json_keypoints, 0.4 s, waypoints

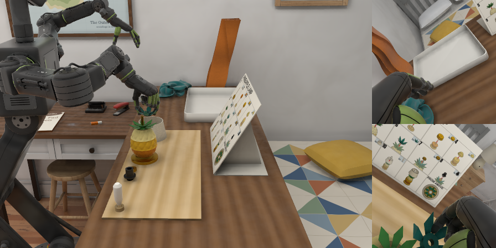R 450 -138 214, 0 0 -100, 98 -18 0, 23, tips 15 19 124, 15 70 125, 7 44 67, -10 41 60, -21 40 55. L 355 468 344, 0 0 -100, -100 0 0, 96, tips 15 12 123, 21 -106 124, 4 -106 125, -13 -107 122, -28 -104 102. Base. Camera 458 -1341 650, 10 92 -38, 99 -11 -1
{"right": {"points": [449.9, -138.8, 333.6, 428.8, -134.6, 213.6, 471.3, -142.4, 213.6], "thumb": [14.8, 18.7, 124.4], "index": [15.2, 69.9, 125.4], "middle": [6.5, 43.8, 67.3], "ring": [-9.8, 41.3, 60.1], "little": [-21.2, 40.4, 54.6]}, "left": {"points": [354.7, 467.5, 463.6, 296.9, 467.5, 343.5, 412.9, 467.6, 343.7], "thumb": [15.0, 12.0, 123.1], "index": [21.1, -105.7, 124.2], "middle": [4.0, -106.2, 125.3], "ring": [-12.6, -106.9, 121.5], "little": [-28.2, -104.4, 102.2]}, "base": [0.0, 0.0, 0.000]}

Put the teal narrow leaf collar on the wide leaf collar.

{"right": {"points": [439.0, -127.8, 331.6, 427.5, -122.8, 211.4, 455.5, -128.0, 211.9], "thumb": [14.9, 23.0, 123.8], "index": [15.8, 64.4, 124.5], "middle": [6.5, 43.8, 67.2], "ring": [-9.9, 41.5, 60.0], "little": [-20.8, 40.4, 54.5]}, "left": {"points": [355.0, 467.6, 463.4, 297.0, 467.5, 343.4, 413.0, 467.6, 343.4]}, "base": [0.1, 0.0, 0.000]}
